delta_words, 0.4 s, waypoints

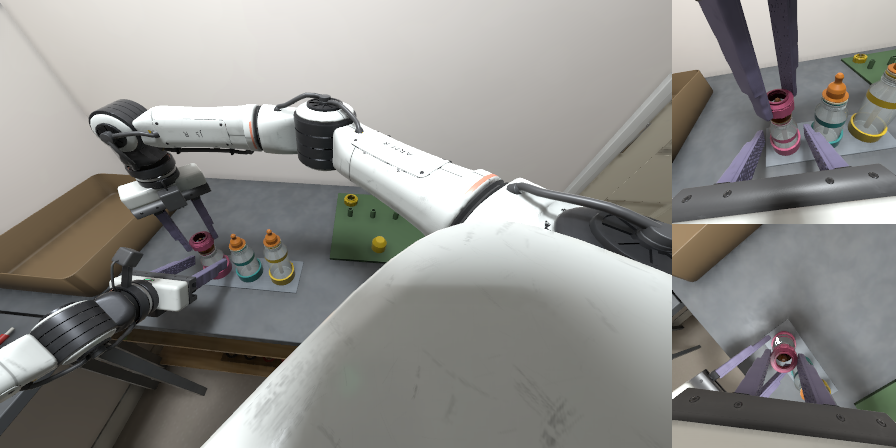R -316 396 342, 0 100 0, 76 0 65, 48. L -319 460 317, 9 57 81, 99 0 -12, 72. Base. Head -47 45. Camera 528, 0 71 70, 100 0 0

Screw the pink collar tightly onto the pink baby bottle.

R down 27 tipaway 0 close 5 L right 3 down 16 away 23 tipaway 0 B500500500 E501500
